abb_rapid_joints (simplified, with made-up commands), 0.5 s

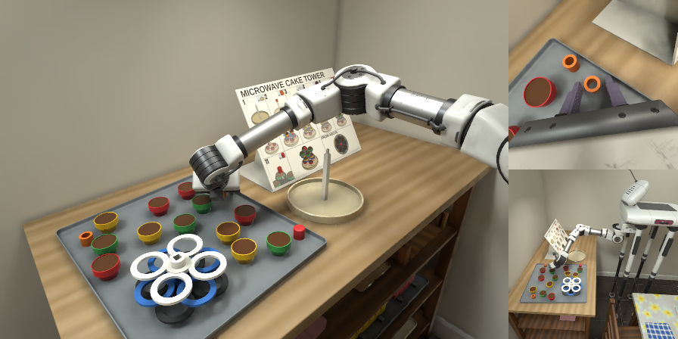R joints 9 97 -110 88 -121 93 121, 840 195 23, 54 -45 -71, -64 -77 0, 42. Torso joints 632. Base. Camera 179 615 482, 69 -56 -46, -65 -76 -4
MoveAbsJ [9.3,97.4,-110.3,87.6,-121.2,92.6,121.4], v10, fine, tool0;
g_MoveTo 42.3;
Set_torso [632.4];
Set_base [0.0,0.0,0.0];

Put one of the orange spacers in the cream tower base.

MoveAbsJ [10.1,98.5,-109.7,89.1,-120.9,92.8,120.9], v20, fine, tool0;
g_MoveTo 20.7;
Set_base [-0.1,-0.1,0.0];
